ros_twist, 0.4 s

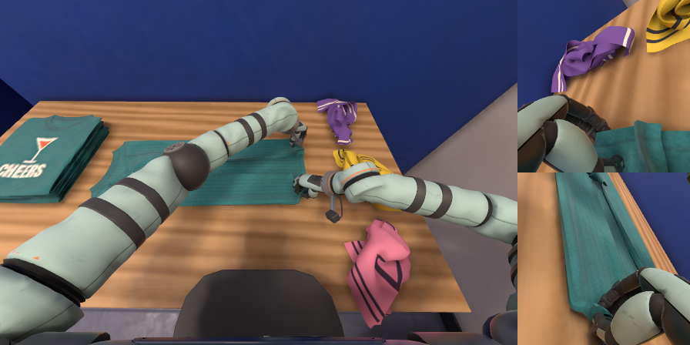R 395 -136 833, 0 1 -100, 71 70 0, 1, tips 14 40 98, 17 51 103, 4 54 102. L 608 -138 834, 0 0 -100, -71 71 0, 22, tips 13 -25 103, 18 -57 104, 3 -62 104. Base. Head 0 48. Camera 146 -1 1335, 55 0 -83, 0 -100 0

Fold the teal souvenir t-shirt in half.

right_twist: {linear: {x: 0.007, y: 0.007, z: 0.000}, angular: {x: 0.00, y: 0.00, z: 0.00}}
right_gripper: {position: 0.000}
right_thumb: {thumb_x: -0.007, thumb_y: -0.042, thumb_z: 0.029}
right_index: {index_x: 0.001, index_y: 0.023, index_z: 0.014}
right_middle: {middle_x: 0.000, middle_y: 0.004, middle_z: 0.005}
left_twist: {linear: {x: -0.007, y: 0.007, z: 0.000}, angular: {x: 0.00, y: 0.00, z: 0.00}}
left_gripper: {position: 0.000}
left_thumb: {thumb_x: 0.002, thumb_y: -0.019, thumb_z: -0.005}
left_index: {index_x: -0.001, index_y: 0.021, index_z: -0.006}
left_middle: {middle_x: 0.000, middle_y: 0.019, middle_z: -0.004}
cmd_vel: {linear: {x: 0.000, y: 0.000}, angular: {z: 0.000}}
head: {pan: 0.00, tilt: 0.00}
